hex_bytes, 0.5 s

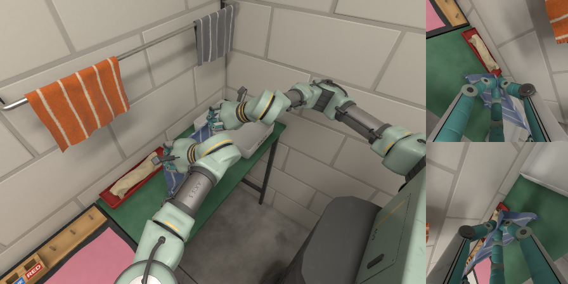R -20 511 599, -64 59 50, 46 81 -37, 0, tips 0 -8 147, 6 4 148, -2 2 145. L -145 511 441, -62 60 50, -47 -80 37, 0, tips 0 8 148, 6 -4 147, -5 -4 148. Base. Camera 1625, -2 72 70, 100 3 0

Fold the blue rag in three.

80098A6637978037F9A6F8008008008008008008008008007F767066D8557F77F8A38800800800800800800800800800800800800
